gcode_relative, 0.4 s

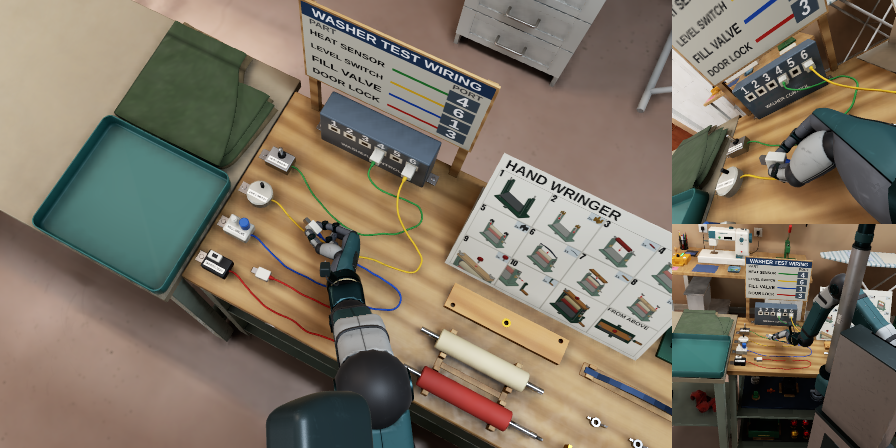R 10 647 63, -62 68 -40, 79 55 -28, 5, tips 14 30 125, 17 56 126, 7 44 64. Base. Camera 3 245 1337, 3 31 -95, 99 -12 0

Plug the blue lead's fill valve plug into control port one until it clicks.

G91 G1 X3.8 Y55.5 Z20.9 A-10.7 B21.6 C-17.1 S0.0
M100 (thumb) 1.5 0.6 -0.1
